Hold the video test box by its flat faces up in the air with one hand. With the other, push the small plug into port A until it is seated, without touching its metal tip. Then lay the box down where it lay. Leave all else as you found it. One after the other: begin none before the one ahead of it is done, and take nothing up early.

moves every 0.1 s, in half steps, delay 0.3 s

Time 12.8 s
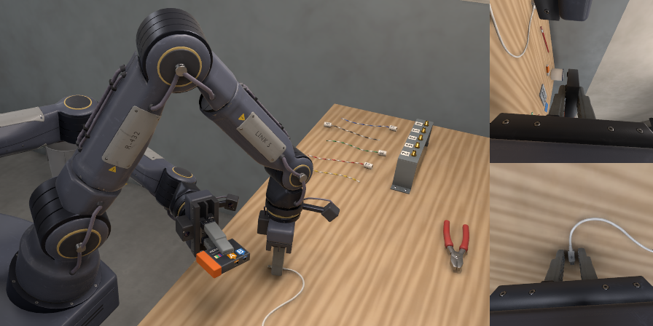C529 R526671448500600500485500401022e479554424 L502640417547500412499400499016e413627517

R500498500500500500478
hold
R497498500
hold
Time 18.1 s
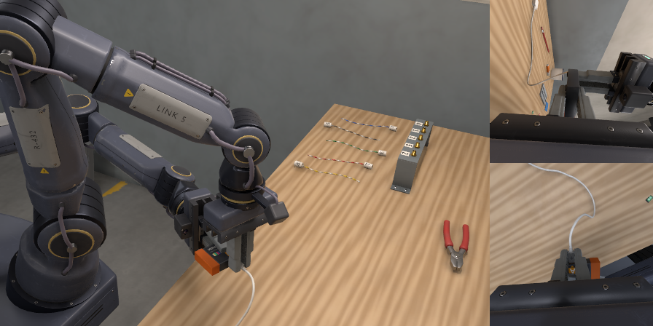C529 R506640413502600499422501437010e437545403 L501640419547500412499400500016e413627518

hold
R500498497
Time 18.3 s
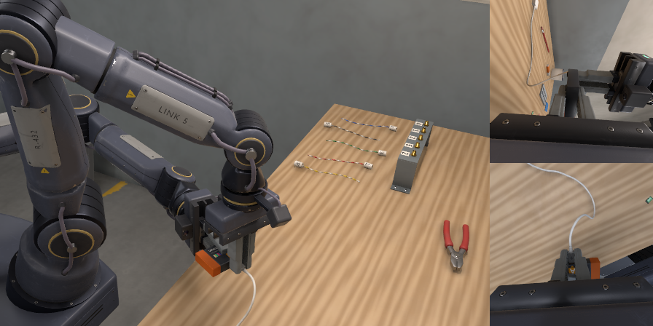C529 R507640412501600500423501437010e438545403 L502640418547500412500400499016e413627517

hold
R500500497499500498516
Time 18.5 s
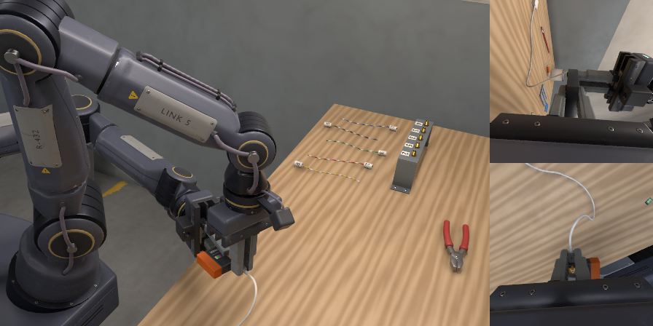C529 R507641412500600501423501437010e438545404 L502640417547501412500400499016e413626517

R499498498
R497498500499500498527
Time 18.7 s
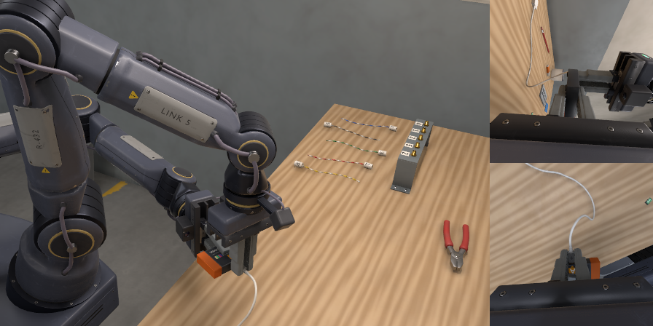C529 R507640412500600501423501437010e438545404 L502640417547500412500400499016e413627517

hold
R496498498500500500540
